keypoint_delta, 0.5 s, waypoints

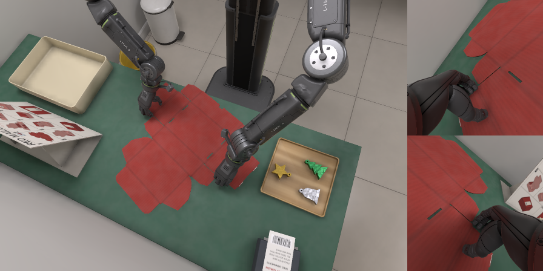R -282 853 447, 10 99 10, -69 14 -71, 44, tips 13 11 105, 18 68 105, 3 67 105, -10 68 102, -23 70 92. L -3 852 178, 10 99 10, 68 -14 72, 44, tips 13 -11 105, 18 -68 105, 3 -68 105, -10 -68 102, -23 -70 92. Base. Camera 869, -9 93 35, 100 9 0

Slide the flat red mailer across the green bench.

R508501516487499505507498501t500500500i500500500m500500500r500500500l500500500 L544501559488499507507499502t500500500i500500500m500501500r500500500l500500500 B500500500
